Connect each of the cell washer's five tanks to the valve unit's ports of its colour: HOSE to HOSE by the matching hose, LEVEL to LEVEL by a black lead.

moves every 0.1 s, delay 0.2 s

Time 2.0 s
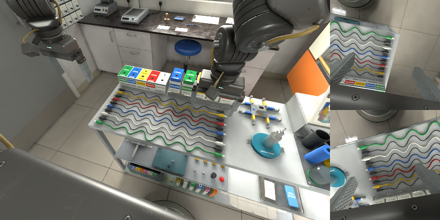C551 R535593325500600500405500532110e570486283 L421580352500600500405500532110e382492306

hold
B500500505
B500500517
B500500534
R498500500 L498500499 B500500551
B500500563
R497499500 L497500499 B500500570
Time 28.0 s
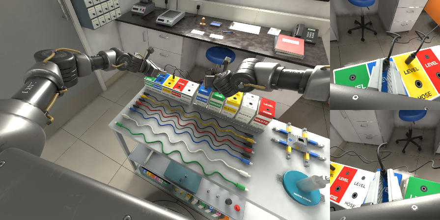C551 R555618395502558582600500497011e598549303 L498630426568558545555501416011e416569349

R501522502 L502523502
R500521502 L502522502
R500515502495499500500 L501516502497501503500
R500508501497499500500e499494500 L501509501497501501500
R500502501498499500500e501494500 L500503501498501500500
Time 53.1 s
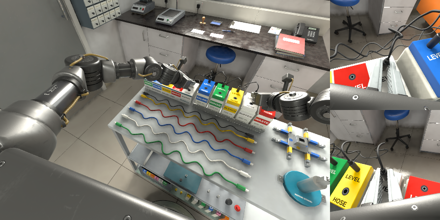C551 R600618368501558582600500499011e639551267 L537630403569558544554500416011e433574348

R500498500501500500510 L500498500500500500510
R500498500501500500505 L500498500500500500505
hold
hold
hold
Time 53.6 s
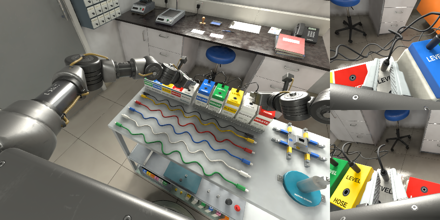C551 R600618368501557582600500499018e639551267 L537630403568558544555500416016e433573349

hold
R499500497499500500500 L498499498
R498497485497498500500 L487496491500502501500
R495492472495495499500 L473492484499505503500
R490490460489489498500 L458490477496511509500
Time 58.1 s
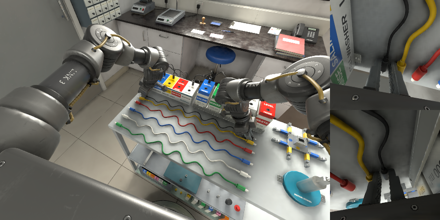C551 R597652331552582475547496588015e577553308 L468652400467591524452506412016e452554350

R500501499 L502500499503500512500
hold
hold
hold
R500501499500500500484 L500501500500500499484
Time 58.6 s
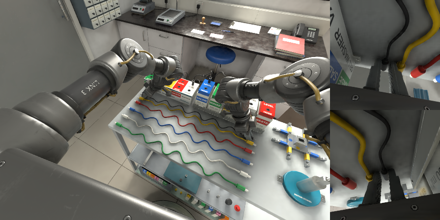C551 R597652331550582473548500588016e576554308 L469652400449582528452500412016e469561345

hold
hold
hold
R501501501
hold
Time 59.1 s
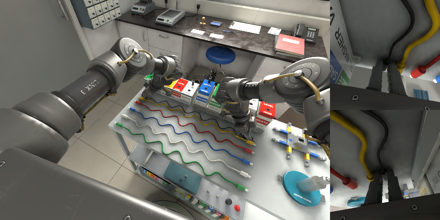C551 R596652331550582473548500588011e577554308 L469652400450582528452500412011e469561346

hold
hold
R500486500503501506500 L500486498497499495500
R498470499506503512500 L501470496493497488500
R497453499511506519500 L503452495490494481500
R494446498514509523500 L506446492489491476500
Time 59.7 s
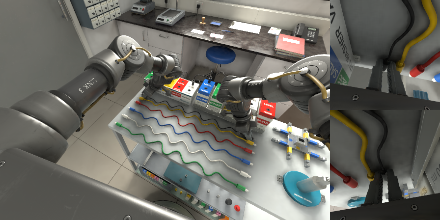C552 R596648330545586475549500587011e583547306 L469648399454586524453500412011e463555347

R495445499516512524500 L508445492489489473500
R495448500517514524500e569457452 L509447493489487472500e449460501
R496452502517515523500 L509451495490486472500e451467498
R497453503518515523500 L510453496491485473500
R499454504519516521500 L511455498493484472500
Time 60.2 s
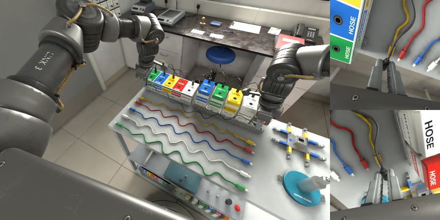C551 R594624330508600494564499577011e615525287 L472624396491600503470500405011e440535350

R501456507520517519500 L513457501495483473500
R505460512521517517500 L515459507497483473500
R508463518521518516500 L518463514498482474500
R514467526521519514500 L522467523500481474500
R520471534521520513500 L527471531501480475500
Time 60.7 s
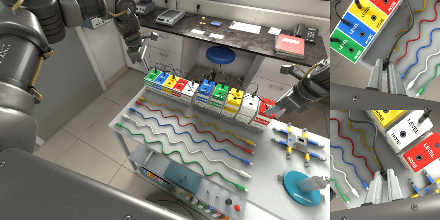C551 R595604335481594529583499556011e638523263 L479604398534594499497500400011e419532348

R527478542521521510500 L531477542503479477500
R533483550520523508500e508516493 L536483551505477479500
R538489558519524505500e502515504 L541490559506476481500
R540495559517523504500e497516514 L546496559507477483500
R539500555516521502500 L554504550507479486500
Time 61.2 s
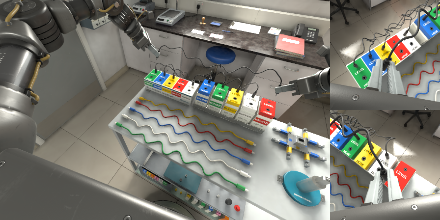C551 R608593356484575564597500523011e644530255 L494593418563575521532500405011e418541349

R536504545514518501500 L561511534507482488500
R524509524509512500500 L562520506505488492500
R512513503505506499500 L556528481504493496500
R498519484503502499500 L540537462503498498500
R490525474503500499500 L522544456502500498500
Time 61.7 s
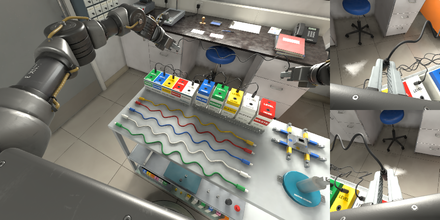C551 R622596372501561579600501499011e642538260 L520600428566562542554499416011e433554351

R485528471503500500500 L504547459501500497500
R485529474503500500500 L494544468501500497500
R489527481e505513490 L491537480
R494523489e502510495 L494529489501501499500
R498513496 L498516495
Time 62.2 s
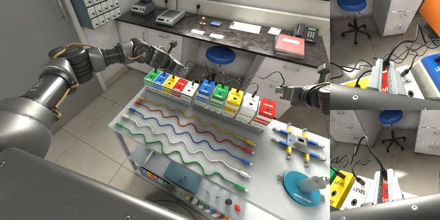C551 R618607361502558581600500498011e647545254 L524619413568558545555500417011e426567349

L499506499
R499501499
hold
hold
hold
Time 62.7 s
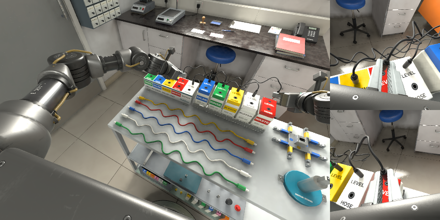C551 R616610360502558582600500498011e647546253 L523623411569558545554500416011e423571348

R499504500 L501504499
R498508500 L502508498
R498510500 L502510497
R499508500 L501508499
R500508500 L500507500
R500508500 L499508500
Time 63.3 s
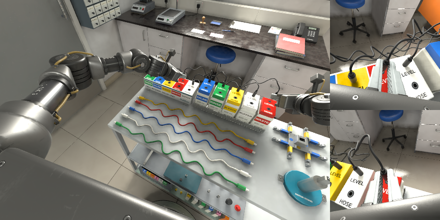C551 R616613360502558582600500498011e647548253 L524626410569558544554500416011e424573348

R500510500 L500512500499500501500
R500514501498500500500 L501516501
R500518502497500500500 L501518501498500503500
R501519502496499500500 L502521501498500503500
R501522503495499500500 L502524502497500504500
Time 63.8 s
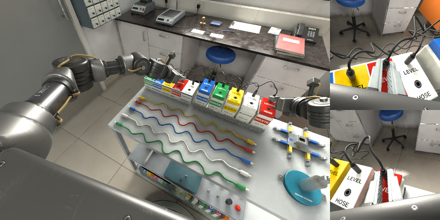C551 R616616360502557582600500498011e647550254 L524628411569558544554500416011e425574348

R501522503494499501500 L502524502497500504500
R501523503
R501522503 L502523502
R501516502495499500500 L502517502496501503500
R501509502497499500500 L501510501497501502500
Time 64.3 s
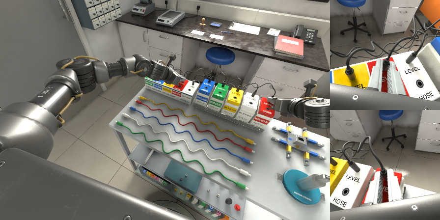C551 R617618362502558582600500498011e648552258 L525630413568558546555501417011e428576350

R500504501498499500500 L501504500498501501500
R500499500500500500500 L500499500500500500500
R500498500 L500498500
hold
hold
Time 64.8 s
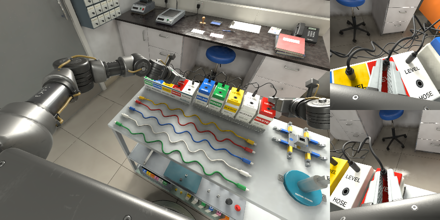C551 R616617360501558582600500498011e647551254 L524629410568558545555500416011e424575347

R500498500500500500515 L500498500500500500515
hold
hold
hold
R500500497 L498501497
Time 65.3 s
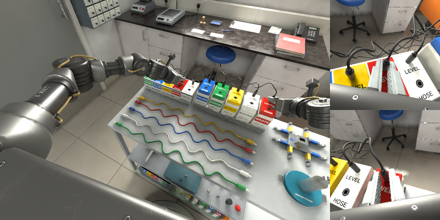C551 R616617360502558582600500498026e647551253 L524629410568558545555500416023e424575347

R497497486498498500500 L487497490499502502500
R493493472495494500500e507485482 L474493482497506505500
R485490462488488500500 L462490474494512510500
R479490459482483498500 L458491468492518516500
R476493463479480497500 L460493470491521520500
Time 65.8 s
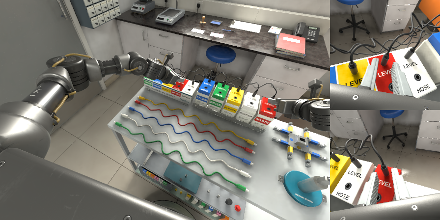C551 R614616355499560580600500501026e648549250 L519628407568560542552500415026e419572346

R477498469477479495500 L464497474492522521500
R478500474477479494500 L468499477493522522500
R478500476477478492500 L469499478494522523500
R479501477478479491500 L470499481496521524500
R481502479478479489500 L469500483498521525500
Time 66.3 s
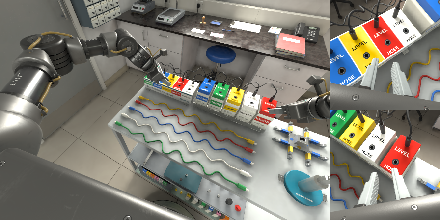C551 R603612337481584550594500535026e645533253 L500625393553584511519501402026e416553349

R484505481479480487500e467473542 L470501487499521525500
R487508484479481485500 L470503491501520526500
R489513486480482483500 L470505495503519526500
R491516488480483482500 L470507499505518527500e539478500
R494521491480484481500 L470508504506516527500e543480499
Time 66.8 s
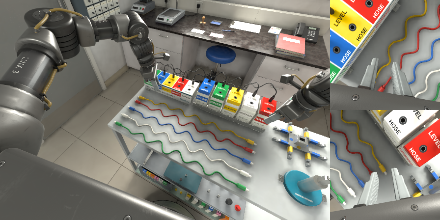C551 R596615328489599513577500564026e630522272 L486626387517598498486501401026e430541350

R497525494481486480500 L472509508507515528500e546488498
R501529497482487478500 L474512512509514527500e544499498
R502531499484488477500 L476515515510513527500
R502530502486489478500 L481516517511511524500
R503528503488491481500 L486517516511509521500
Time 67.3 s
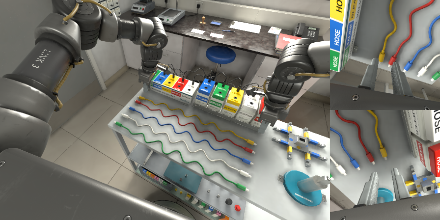C551 R594625325519597485561500579026e608524292 L474630389478597508463500407026e446537350

R504524504491494485500 L493517514509506516500
R504519503494497489500 L498515511507503512500
R502512502497498493500 L501509507504501507500
hold
hold
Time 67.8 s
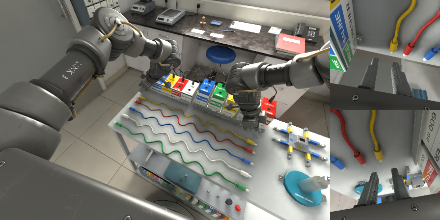C551 R595638326547584472550501586026e583538305 L468638396452584527451500413026e463545348

hold
hold
R499503498500502500500 L498505496500497500500
R499508496500503500500 L496509493500493500500
R497516495500504500500 L494517489500490500500
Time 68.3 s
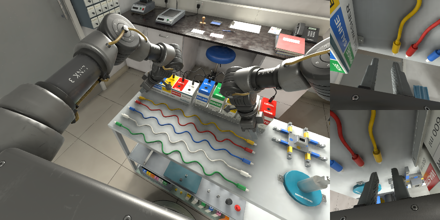C551 R596639326550582472550500587026e581541306 L468639397450582528451500413026e465547347

R497521495500504500500 L494520490500490500500
R497521496500503500500 L495521492500492500500
R499517497500502500500 L497518496
R500515499 L499516498
R500514499 L500514499
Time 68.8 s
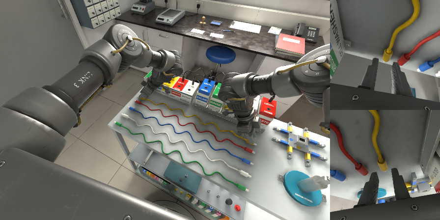C551 R594647324548582469554500584026e580548307 L466647393446582521464500407026e467555347

R500510500 L500509499
L500504500
hold
hold
R500501500500500500474 L500501500499500500474
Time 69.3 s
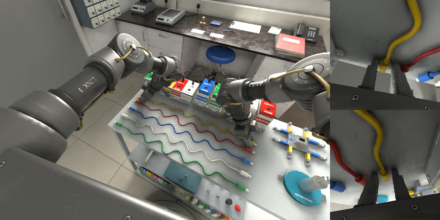C551 R594651324548582468555500584026e579551307 L466651393446582521464500407026e467559346

hold
L500501500500500500500
hold
R501501500
hold
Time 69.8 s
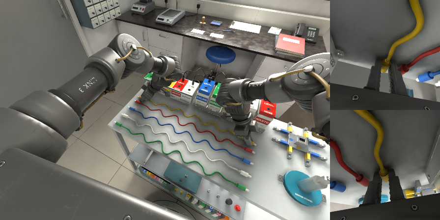C551 R594651324548582468555500584014e579551307 L466651393446582521464500407014e468559346

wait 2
R500488501503501505500 L502489499497499494500
R498474502507502511500 L504476499495498488500
R496460505512504517500 L506464499493496481500
R492457505514506521500 L509463497492494477500
R491457508516508523500 L511465497492492473500
R490461509517510523500 L513470498493491472500
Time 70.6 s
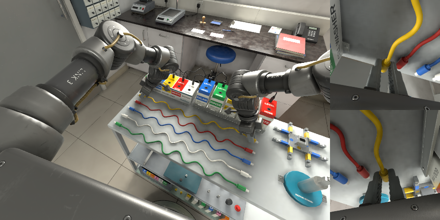C551 R593641325535591476558500582014e596536301 L467643392460591513467500405014e454546349

R491464511518511522500e556475458 L514474498493490473500
R491466511518511521500 L515477499494490473500
R491467512519511520500 L515479499495489473500
R491469512520512519500 L515480499496489472500
R491470514520513518500 L516480500497488473500
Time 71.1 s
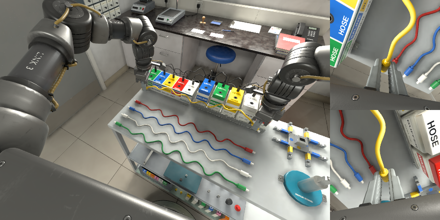C551 R589623330498600502570500571014e622524281 L474629391502600500482500402014e429539350

R490471515521514517500 L516481501498487473500
R490472517521515515500 L518482503499486474500
R489474518521516514500 L519483504501485475500
R488477521520517512500 L521484505502484476500
R487480523520519510500 L522486506504482477500
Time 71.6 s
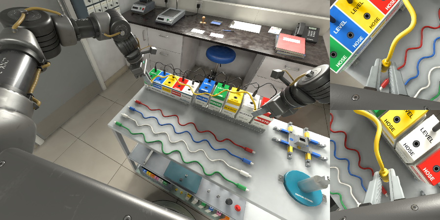C551 R584609337477590538585500553014e638528264 L482620392544590501503500400014e407546346

R486485527519521507500 L524489508504480480500
R485490530517523506500e489507520 L526492510505478482500
R487496534516524504500e479504532 L529496514506477484500
R492501537515524503500e474508537 L529501518506478486500
R501510538513519501500e478516532 L528510525505482489500
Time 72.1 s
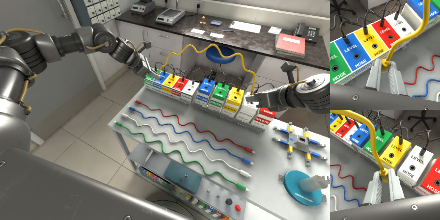C551 R578601350484570569598500522014e637533268 L493614396567570524534500406014e397557342

R509518536509513500500e487524520 L524517529505488492500
R513522526505506499500 L516522525503494496500
R510521515 L510521515502497498500
R505512506501501500500 L504513506
R501505501
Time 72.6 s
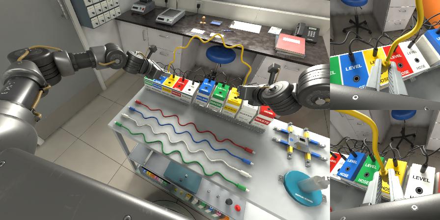C551 R579608365501558581600500499014e630542277 L504620407569558544554500416014e404567343

hold
hold
hold
hold
hold
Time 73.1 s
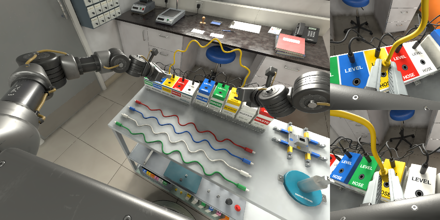C551 R580610366502558582600500498014e631543278 L505622408569557545555500416014e405569344

R497505499 L501505498
R495511499 L502511497
R495513499 L503513497
R498510500 L502510499
R500508500 L501507499
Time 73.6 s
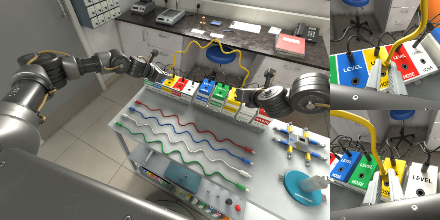C551 R579613366501558582600500498014e630546279 L505625407569558545555500416014e406570344

R500508499 L499508499
R500510500499500500500 L500511500500500501500
R500515501497499500500 L501516501498500502500
R500520501496499500500 L501519501498500503500
R500523502495499500500 L501522502497500503500
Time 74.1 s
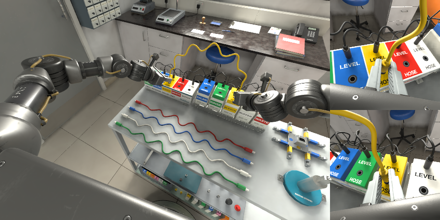C551 R579616367502557582600500497014e630548280 L505628408568557545555501416014e407572344

R500528502494499500500 L502528502497500504500
R500532503492499500500e493507508 L502533503495501505500
R500533503 L502532503
R500527503 L502528502
R500519502494499501500 L501520502496500504500e504498502
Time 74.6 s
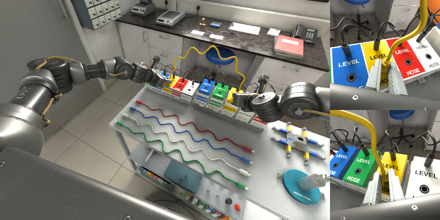C551 R580618369503557582600499497014e630550283 L506630410568558545555501416014e410574347

R500510501496499501500 L501511501497500502500
R500503501498498501500 L500504500498501501500
R500497500499498501500 L500499500500501500500
R500496500 L500497500500500500500
R500496500500500500500
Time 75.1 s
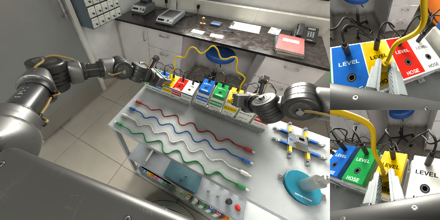C551 R579618366502557582600500497014e630549280 L505630407568558545555500416014e407572344

hold
hold
hold
R500499499500500500500 L500499499500500500500
hold
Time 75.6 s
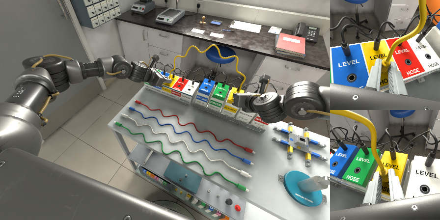C551 R579618365501558581600500498014e630548279 L505630406568558544555500416014e406572343

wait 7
R500499499500500500512 L500499499500500500512
hold
hold
hold
hold
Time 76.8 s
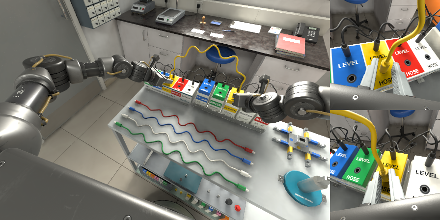C551 R579618366501558581600500498022e630549279 L505630407568558544555500416026e407572343

hold
R500499495 L496499498500501500500
R499494481498497500500 L485494489499503502500
R498489468494493500500 L474490480497507506500
R497487459487487499500 L469488474494514512500
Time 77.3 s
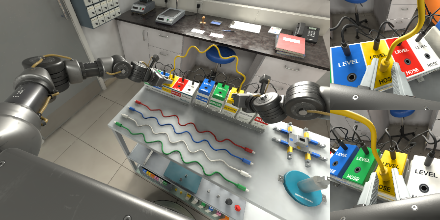C551 R579617363500559581600500499026e631548278 L503629405568559543553500415026e404571343

R496490459481482498500 L470490473492519517500
R497494464478480496500 L474494476491521520500
R499498469477479495500e498467494 L478498480492522522500
R499499472477479494500e493469500 L481498483494522523500
R500499473477479492500 L481498484495522523500
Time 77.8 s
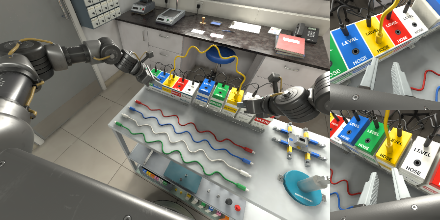C551 R577613346484579559596500526026e635535271 L490626394559579518528501404026e402557344

R500500472478480490500 L480498483496522523500
R501503472479480488500 L479500483498521524500
R501506471479481487500 L477501484500520525500
R502509470479481486500 L476503485502520526500
R503513468480482484500 L474504485504519526500
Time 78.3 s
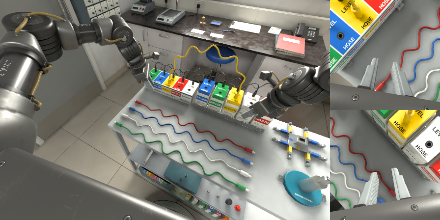C551 R577614332485596522582500557026e627524276 L480626386528596499493500400026e416543348

R504517466481483482500 L472506484505518527500e530479502
R505522463481485480500 L470508483507516527500e530479501
R505525463481486479500 L469510483508515527500e530481500
R506529463482487478500 L468513483510514527500
R505530465483488478500 L470515484511513526500
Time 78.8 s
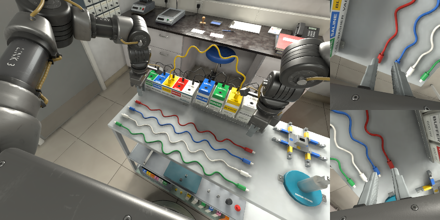C551 R579621318509599492566500575026e614520286 L468628380489599504468500405026e427535349

R505529470486490479500 L474516487511511524500e539502501
R504527476488492481500e450526527 L480517491510508520500e541505500
R504524484491495485500e455520520 L487516495508505515500
R503518491494497490500e462515514 L493514497505502510500
R501510497497499495500e478507507 L497508498503501505500
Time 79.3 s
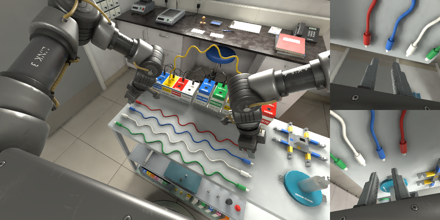C551 R582636303545585473551500586026e586532304 L455636374454585527450500413026e446535350

hold
L500500499
hold
hold
R501506501500499500500 L500506501500499500500
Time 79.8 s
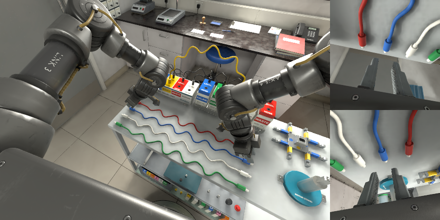C551 R582639302549582471551500586026e581534305 L455639373451582529449500414026e449538350

R501514502500497500500 L499515501500497501500
R501522502500497500500 L499522501
R501526501 L500526501500498500500
R500524500 L501524500
R500520499 L500520500
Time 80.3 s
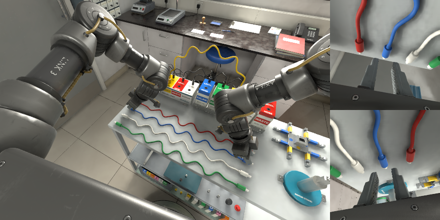C551 R582645303550582472548500588026e580538306 L454645373449582528452500412026e451542350

R499512500 L500512499
hold
R500501500
hold
hold
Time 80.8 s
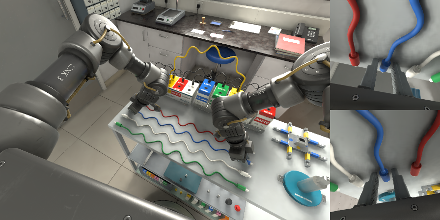C551 R582651303550582472548500588026e579545307 L454651373449582528452500412026e452548350

R500501500500500500474 L500501500499500500474
hold
hold
L500501500500500500500
hold
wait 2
